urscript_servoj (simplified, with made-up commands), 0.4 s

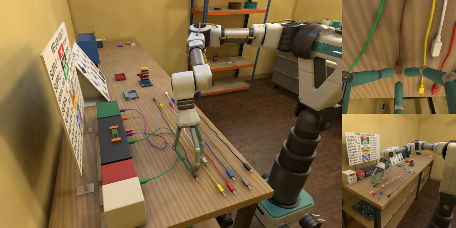R joints 93 34 -102 105 96 -50 -80, 589 49 34, 3 50 -87, -84 48 25, 20, tips 0 -17 199, 14 9 199, -14 8 200. Torso joints 317. Base. Camera 836 505 567, -28 -80 -53, -94 33 0
servoj([1.6266, 0.5871, -1.7854, 1.8307, 1.6781, -0.8646, -1.3908])
rq_move(226)
set_thumb([0.000, -0.017, 0.199])
set_index([0.014, 0.009, 0.199])
set_middle([-0.014, 0.008, 0.200])
set_torso([0.317])
set_base([0.000, 0.000, 0.0000])

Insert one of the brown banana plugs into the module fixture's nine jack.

servoj([1.5993, 0.5873, -1.8075, 1.8382, 1.6181, -0.8295, -1.3409])
rq_move(225)
set_index([0.015, 0.009, 0.200])
set_middle([-0.014, 0.008, 0.199])
set_base([0.000, 0.000, -0.0001])
